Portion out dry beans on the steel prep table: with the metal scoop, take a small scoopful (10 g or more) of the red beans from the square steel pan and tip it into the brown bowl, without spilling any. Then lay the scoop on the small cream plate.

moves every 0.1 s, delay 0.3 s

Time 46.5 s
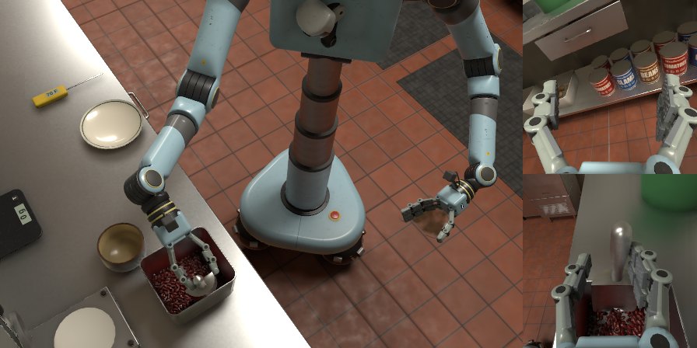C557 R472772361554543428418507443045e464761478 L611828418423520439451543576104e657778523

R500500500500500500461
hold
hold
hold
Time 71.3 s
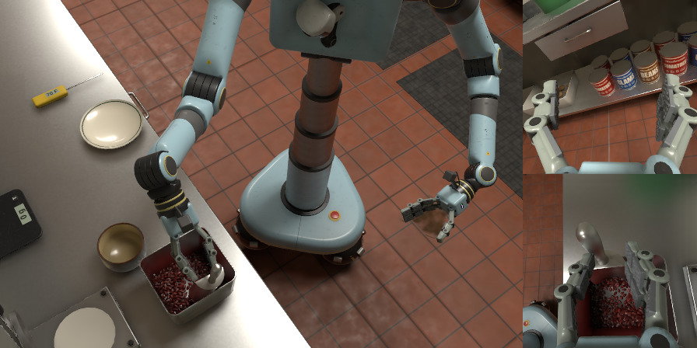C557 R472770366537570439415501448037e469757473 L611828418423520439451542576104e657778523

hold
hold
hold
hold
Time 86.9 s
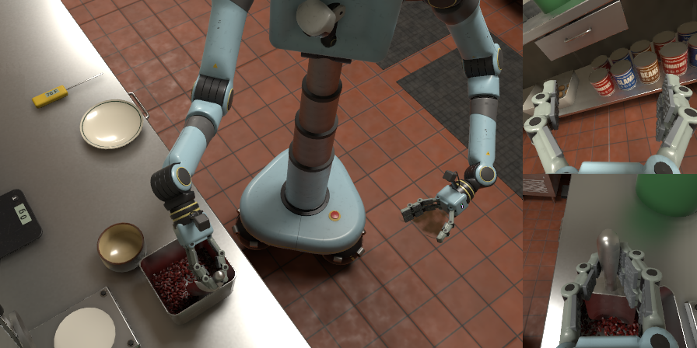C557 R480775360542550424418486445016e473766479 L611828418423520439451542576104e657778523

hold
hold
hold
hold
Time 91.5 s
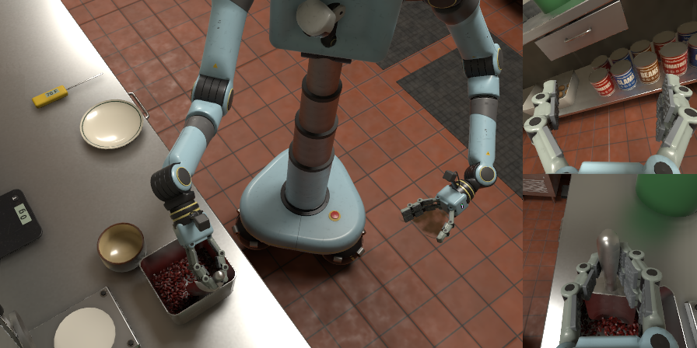C557 R480775360542550424418486445016e473766479 L611828418423520439451542576104e657778523

hold
hold
hold
hold
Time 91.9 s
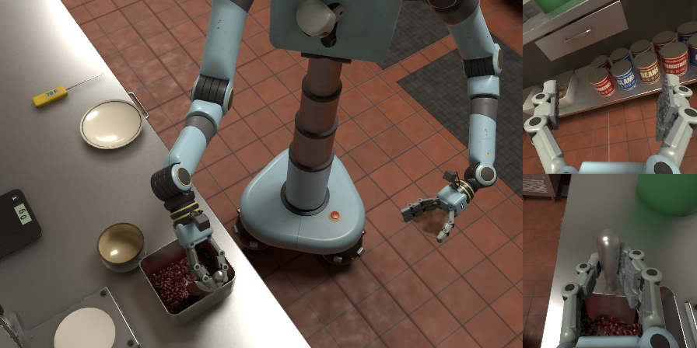C557 R480775360542550424418486445016e473766479 L611828418423520439451542576104e657778523

hold
hold
hold
hold
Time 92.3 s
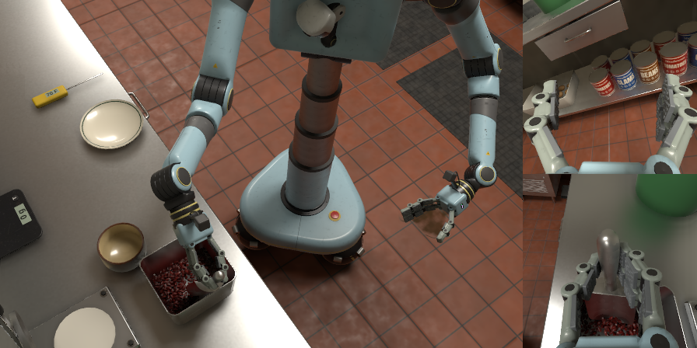C557 R480775360542550424418486445016e473766479 L611828418423520439451542576104e657778523

hold
hold
hold
hold
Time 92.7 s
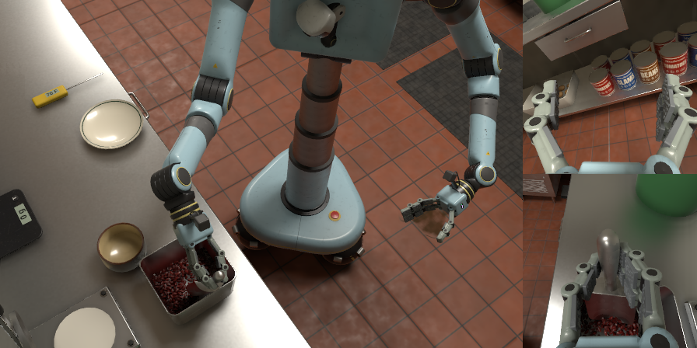C557 R480775360542550424418486445016e473766479 L611828418423520439451542576104e657778523

hold
hold
hold
hold
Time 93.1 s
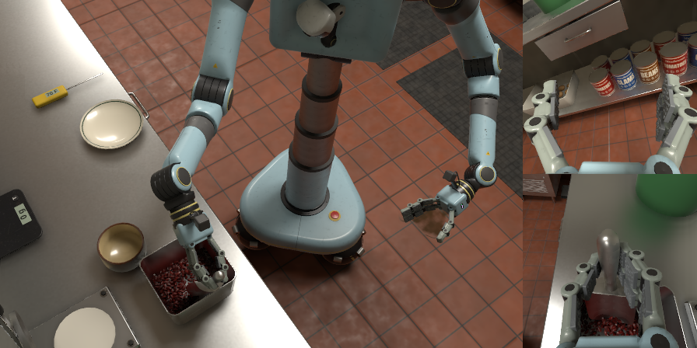C557 R480775360542550424418486445016e473766479 L611828418423520439451542576104e657778523

hold
hold
hold
hold
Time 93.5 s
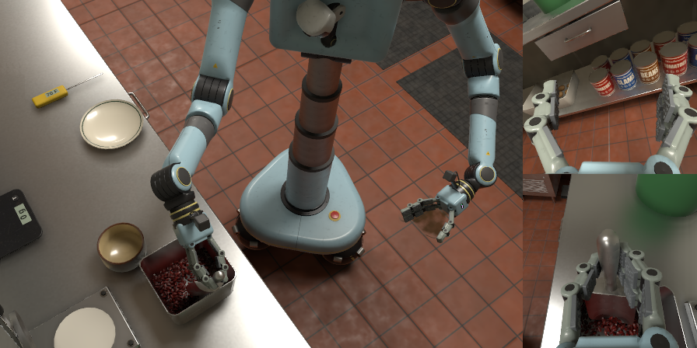C557 R480775360542550424418486445016e473766479 L611828418423520439451542576104e657778523

hold
hold
hold
hold
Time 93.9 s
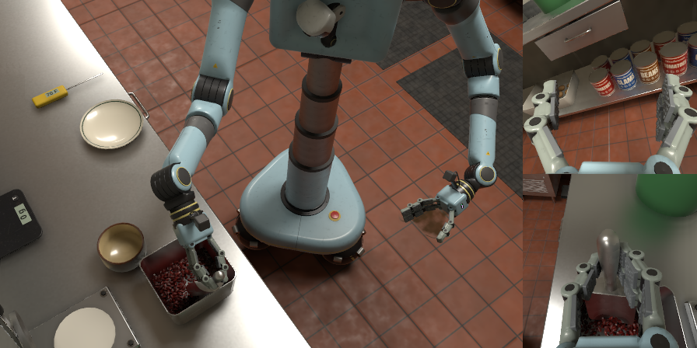C557 R480775360542550424418486445016e473766479 L611828418423520439451542576104e657778523

hold
hold
hold
hold
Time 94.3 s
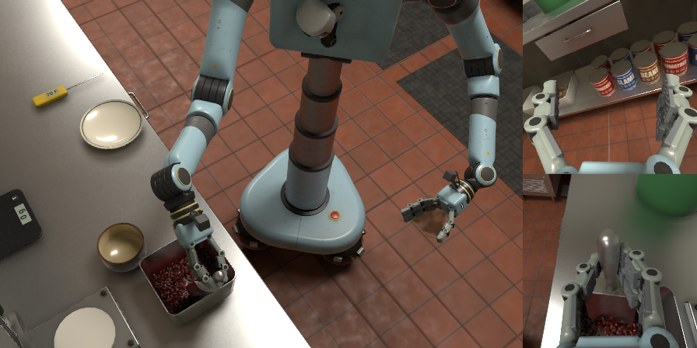C557 R480775360542550424418486445016e473766479 L611828418423520439451542576104e657778523

hold
hold
hold
hold
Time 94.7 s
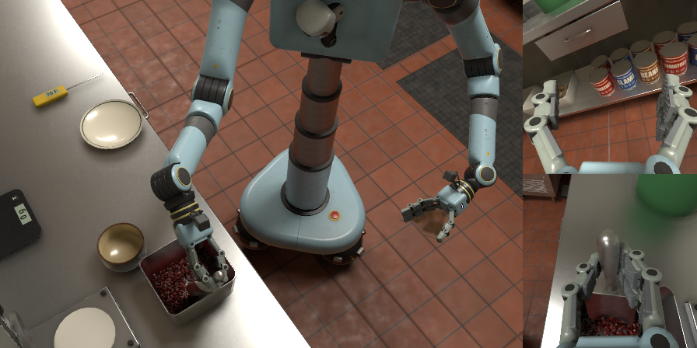C557 R480775360542550424418486445016e473766479 L611828418423520439451542576104e657778523

hold
hold
hold
hold
hold
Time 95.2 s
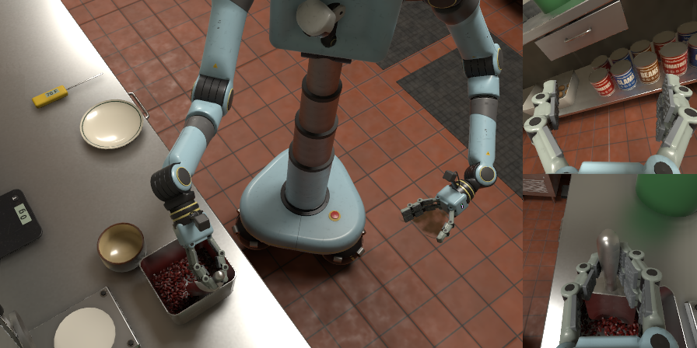C557 R480775360542550424418486445016e473766479 L611828418423520439451542576104e657778523

hold
hold
hold
hold
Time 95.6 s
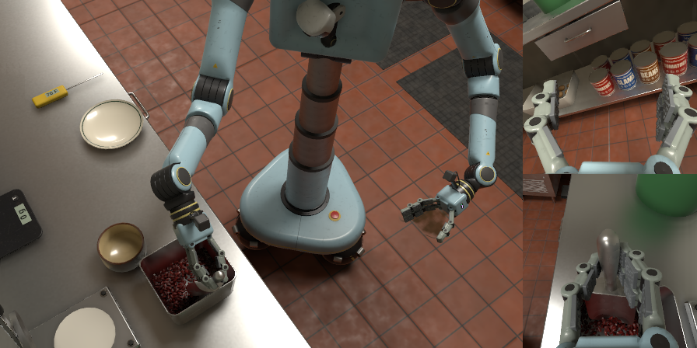C557 R480775360542550424418486445016e473766479 L611828418423520439451542576104e657778523

hold
hold
hold
hold
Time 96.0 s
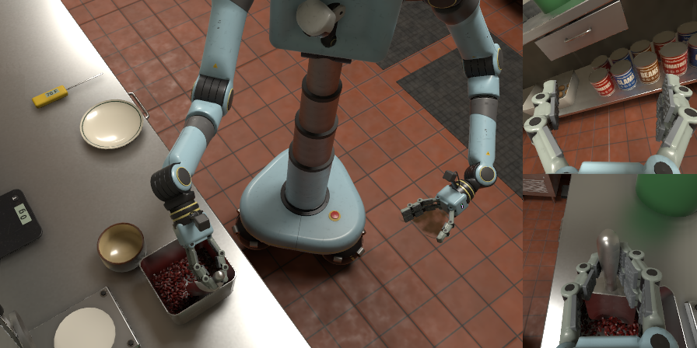C557 R480775360542550424418486445016e473766479 L611828418423520439451542576104e657778523

hold
hold
hold
hold
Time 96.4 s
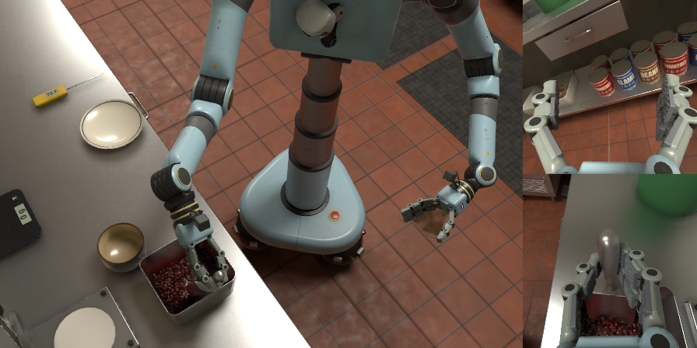C557 R480775360542550424418486445016e473766479 L611828418423520439451542576104e657778523

hold
hold
hold
hold
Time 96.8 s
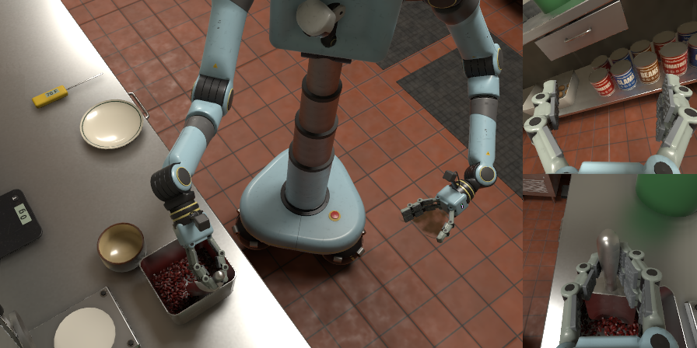C557 R480775360542550424418486445016e473766479 L611828418423520439451542576104e657778523

hold
hold
hold
hold
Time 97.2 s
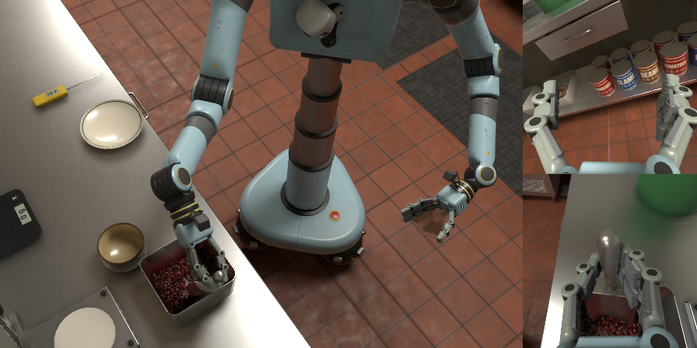C557 R480775360542550424418486445016e473766479 L611828418423520439451542576104e657778523

hold
hold
hold
hold
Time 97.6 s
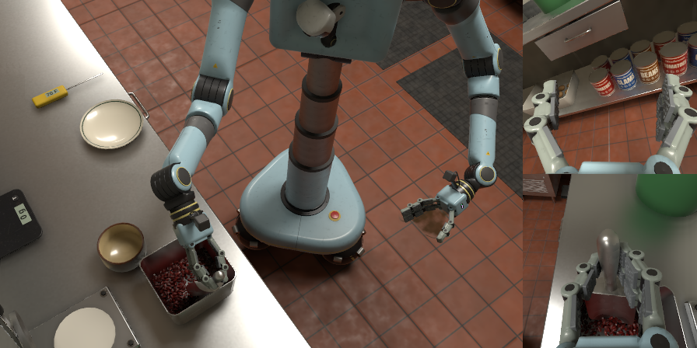C557 R480775360542550424418486445016e473766479 L611828418423520439451542576104e657778523

hold
hold
hold
hold
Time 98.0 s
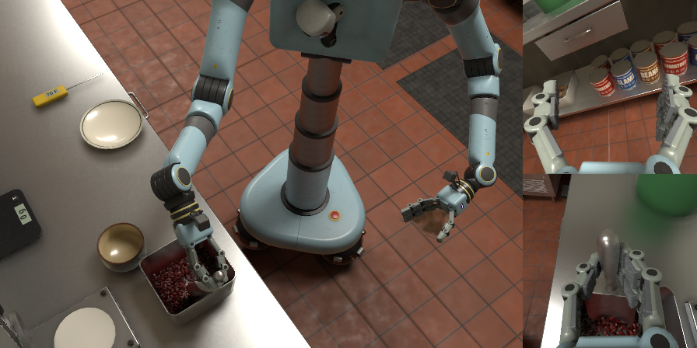C557 R480775360542550424418486445016e473766479 L611828418423520439451542576104e657778523

hold
hold
hold
hold
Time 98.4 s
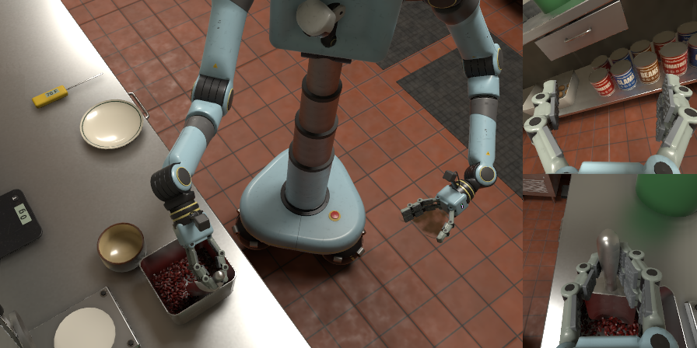C557 R480775360542550424418486445016e473766479 L611828418423520439451542576104e657778523

hold
hold
hold
hold
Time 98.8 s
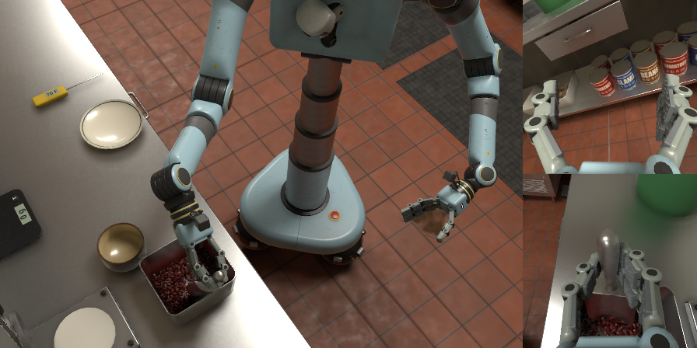C557 R480775360542550424418486445016e473766479 L611828418423520439451542576104e657778523

hold
hold
hold
hold
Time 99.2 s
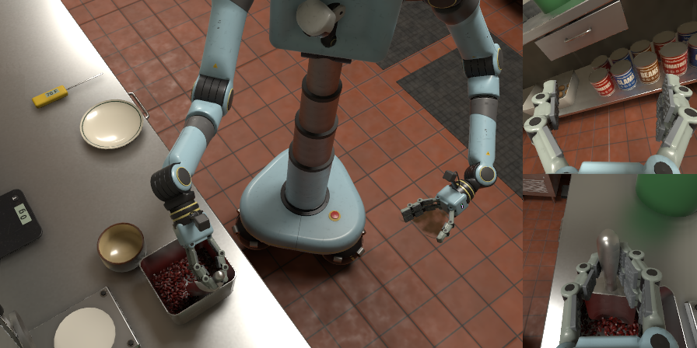C557 R480775360542550424418486445016e473766479 L611828418423520439451542576104e657778523

hold
hold
hold
hold
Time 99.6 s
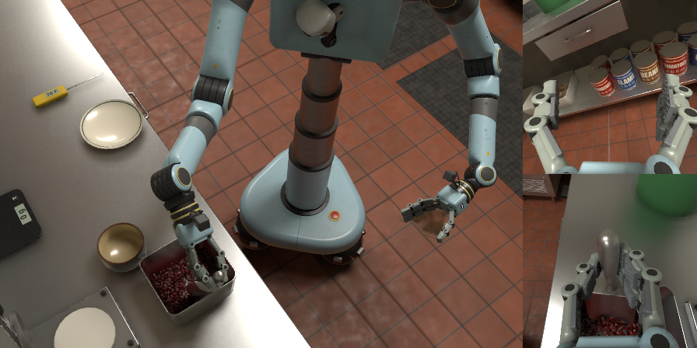C557 R480775360542550424418486445016e473766479 L611828418423520439451542576104e657778523

hold
R497498504498499497500
R493495508495497494500
R487494512492495490500
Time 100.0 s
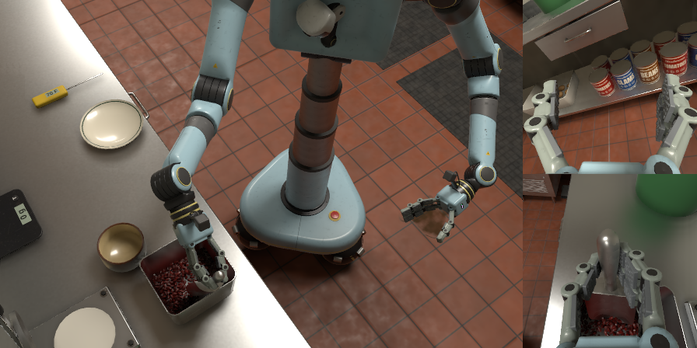C557 R480775360542550424418486445016e473766479 L611828418423520439451542576104e657778523

R484494513490494488500
R483495513489493486500
R483496512488492485500
R484499511488493486500
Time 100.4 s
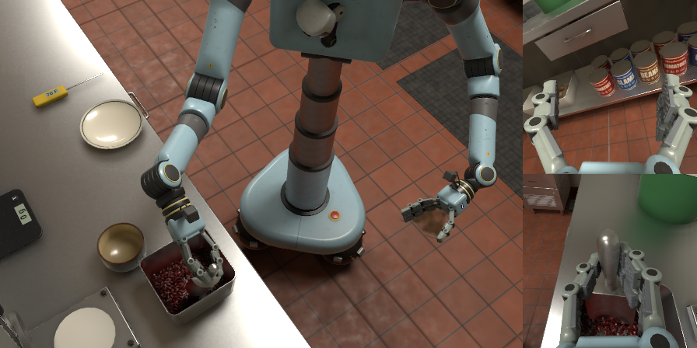C557 R475773364552537423420490441016e467768484 L610828418423520440451542576104e657778523

R484500509489494487500
R488501507492495490500
R491501505495497493500
R497502503497498496500
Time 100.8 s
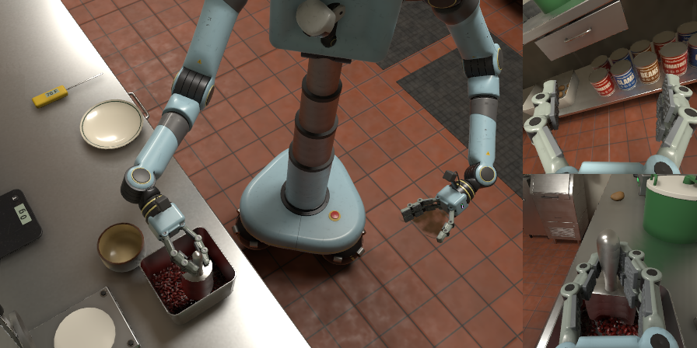C557 R469772368564513425424495435016e459767487 L611828418423520439451543576104e657778523

R499501501
R500500500500500500500
hold
hold
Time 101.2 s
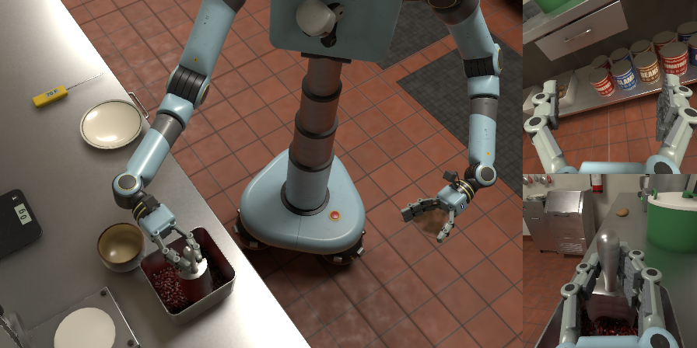C557 R467772370568505427427497432016e457766486 L611828418423520439451543576104e657778523

hold
hold
hold
hold
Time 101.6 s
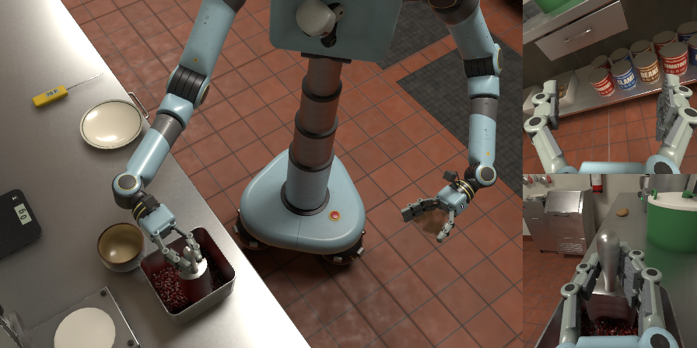C557 R466772370567505426426497432016e457766486 L611828418423520439451543576104e657778523

R500501500
R500502500
hold
R500502500
